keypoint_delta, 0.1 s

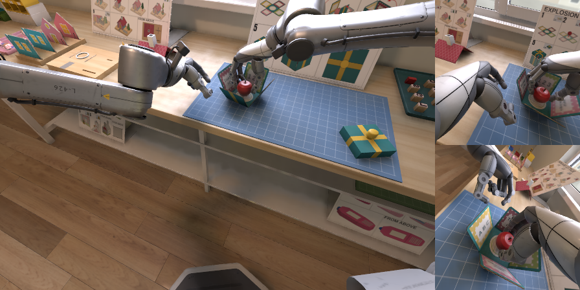R 85 357 522, 0 100 0, -81 0 59, 39, tips 14 23 134, 25 78 135, 6 78 135, -11 73 132. L -22 348 508, 70 71 11, 16 -1 -99, 24, tips 15 -23 122, 17 -79 124, 7 -47 80, -11 -44 71. Base. Head -5 51. Camera 398, 0 78 63, 100 0 0

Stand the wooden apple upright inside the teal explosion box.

R500507500488500509513500491t500502500i500499500m500499500 L500500500t500500500i500500500m500500500r500500500 B500500500
